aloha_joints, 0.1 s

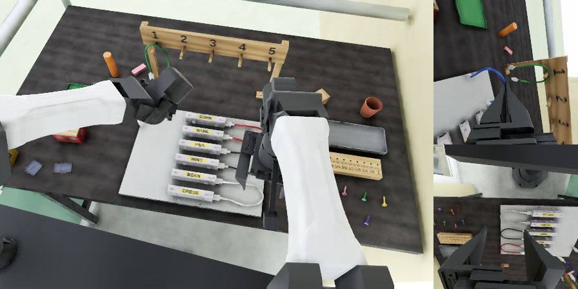R joints 12 4 97 78 92 11, 308 -247 198, 3 -3 -100, 0 100 -3, 75. L joints 39 34 83 35 130 -57, 515 107 160, 68 27 -68, 71 -4 70, 3. Camera 99 -177 781, 45 8 -89, 23 -97 3
[0.683, 0.586, 1.455, 0.614, 2.268, -0.996, 0.04, 0.202, 0.071, 1.691, 1.354, 1.607, 0.200, 1.00]

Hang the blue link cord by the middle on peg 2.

[0.733, 0.602, 1.466, 0.403, 2.374, -1.254, 0.00, 0.202, 0.071, 1.691, 1.354, 1.607, 0.200, 1.00]
